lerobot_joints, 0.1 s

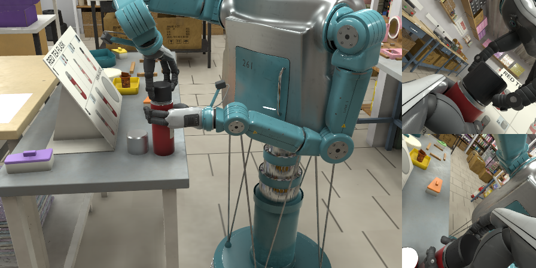R joints 112 12 -101 77 131 -111 -133, 423 -89 181, 0 -1 -100, -94 -34 0, 61, tips 15 9 124, 21 85 126, 4 84 126. L joints 4 -1 -38 115 12 -23 74, 424 -120 118, 17 -99 -2, -99 -17 -1, 19, tips 16 -32 123, 21 -71 123, 4 -59 124. Torso joints 282. Base. Camera 1007 737 537, -59 -68 -43, -75 66 0
{"right_j1.pos": 111.7, "right_j2.pos": 11.7, "right_j3.pos": -101.2, "right_j4.pos": 77.2, "right_j5.pos": 130.8, "right_j6.pos": -111.5, "right_j7.pos": -132.6, "right_grip.pos": 63, "right_thumb_x.pos": 15.1, "right_thumb_y.pos": 8.7, "right_thumb_z.pos": 124.5, "right_index_x.pos": 20.9, "right_index_y.pos": 84.7, "right_index_z.pos": 125.7, "right_middle_x.pos": 4.0, "right_middle_y.pos": 84.1, "right_middle_z.pos": 125.6, "left_j1.pos": 4.3, "left_j2.pos": -1.3, "left_j3.pos": -38.3, "left_j4.pos": 114.5, "left_j5.pos": 12.4, "left_j6.pos": -23.4, "left_j7.pos": 74.2, "left_grip.pos": 19, "left_thumb_x.pos": 15.7, "left_thumb_y.pos": -31.7, "left_thumb_z.pos": 122.7, "left_index_x.pos": 20.7, "left_index_y.pos": -71.5, "left_index_z.pos": 123.3, "left_middle_x.pos": 4.1, "left_middle_y.pos": -59.1, "left_middle_z.pos": 123.7, "t1.pos": 281.5, "forward.pos": 0.0, "left.pos": 0.0, "turn_left.pos": 0.0}

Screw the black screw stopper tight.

{"right_j1.pos": 111.6, "right_j2.pos": 11.7, "right_j3.pos": -101.2, "right_j4.pos": 77.2, "right_j5.pos": 130.8, "right_j6.pos": -111.5, "right_j7.pos": -132.6, "right_grip.pos": 47, "right_thumb_x.pos": 15.1, "right_thumb_y.pos": 19.3, "right_thumb_z.pos": 124.4, "right_index_x.pos": 20.9, "right_index_y.pos": 76.2, "right_index_z.pos": 125.7, "right_middle_x.pos": 4.0, "right_middle_y.pos": 74.5, "right_middle_z.pos": 125.6, "left_j1.pos": 4.3, "left_j2.pos": -1.3, "left_j3.pos": -38.3, "left_j4.pos": 114.5, "left_j5.pos": 12.4, "left_j6.pos": -23.3, "left_j7.pos": 74.2, "left_grip.pos": 4, "left_thumb_x.pos": 16.9, "left_thumb_y.pos": -53.7, "left_thumb_z.pos": 115.6, "left_index_x.pos": 20.5, "left_index_y.pos": -65.2, "left_index_z.pos": 122.6, "left_middle_x.pos": 4.1, "left_middle_y.pos": -49.8, "left_middle_z.pos": 120.4, "t1.pos": 281.5, "forward.pos": 0.0, "left.pos": 0.0, "turn_left.pos": 0.0}
